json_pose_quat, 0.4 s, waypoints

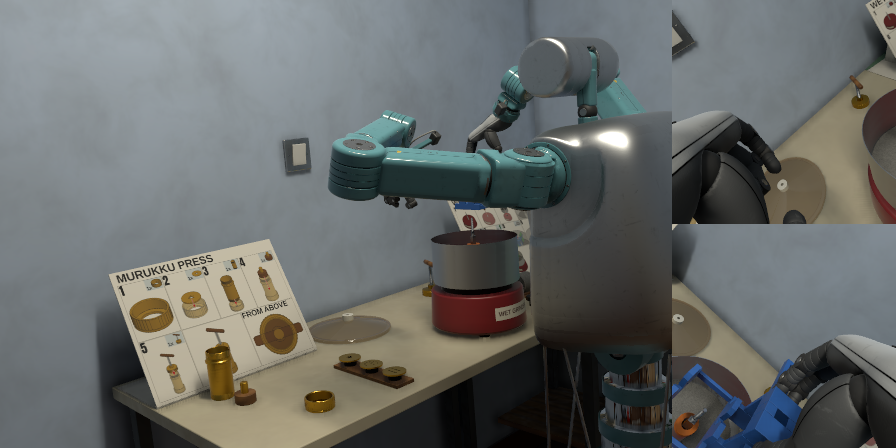R 405 -94 387, 0 -1 -100, 100 1 0, 39, tips 15 19 124, 24 73 125, 6 73 125. L 449 161 326, -7 -25 -97, -97 25 0, 25, tips 16 -19 106, 16 -75 108, 6 -43 74. Base. Camera -634 1283 528, 76 -64 -14, -65 -75 -10
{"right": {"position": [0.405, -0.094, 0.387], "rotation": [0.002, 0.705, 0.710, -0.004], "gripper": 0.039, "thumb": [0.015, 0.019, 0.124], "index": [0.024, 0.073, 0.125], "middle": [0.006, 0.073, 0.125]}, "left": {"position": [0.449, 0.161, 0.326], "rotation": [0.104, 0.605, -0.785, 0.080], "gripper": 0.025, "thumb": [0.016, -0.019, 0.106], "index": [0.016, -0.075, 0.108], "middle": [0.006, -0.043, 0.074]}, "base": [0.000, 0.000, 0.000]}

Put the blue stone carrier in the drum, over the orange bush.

{"right": {"position": [0.404, -0.095, 0.378], "rotation": [0.001, 0.703, 0.711, -0.002], "gripper": 0.024, "thumb": [0.017, 0.039, 0.120], "index": [0.023, 0.063, 0.123], "middle": [0.006, 0.063, 0.122]}, "left": {"position": [0.448, 0.161, 0.326]}}
